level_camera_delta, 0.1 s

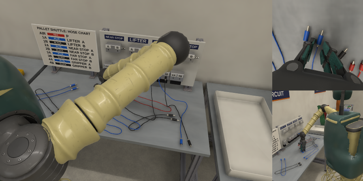R -150 864 865, -4 100 4, 66 0 75, 28. Base. Camera 1665, 2 65 76, 100 -3 0

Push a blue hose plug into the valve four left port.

R500500501500501500472 B500500500
